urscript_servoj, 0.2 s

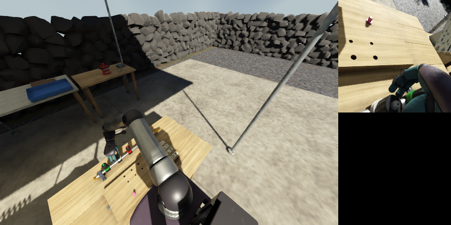R joints 11 76 27 57 -2 77 -135, 566 74 71, -1 -3 -100, -75 67 -1, 43, tips 15 18 124, 24 76 125, 6 76 126, -10 40 66, -22 39 59. Torso joints 847. Base. Camera 1 94 887, 51 -53 -68, -72 -69 0
servoj([0.1979, 1.3348, 0.4630, 1.0020, -0.0424, 1.3381, -2.3488])
rq_move(140)
set_thumb([0.015, 0.018, 0.124])
set_index([0.024, 0.076, 0.125])
set_middle([0.006, 0.076, 0.126])
set_ring([-0.010, 0.040, 0.066])
set_little([-0.022, 0.039, 0.059])
set_torso([0.847])
set_base([0.000, 0.000, 0.0000])

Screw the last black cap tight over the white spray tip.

servoj([0.1953, 1.3378, 0.4629, 0.9981, -0.0414, 1.3379, -2.3458])
rq_move(155)
set_thumb([0.015, 0.023, 0.124])
set_index([0.024, 0.071, 0.125])
set_middle([0.006, 0.070, 0.126])
set_little([-0.021, 0.040, 0.059])
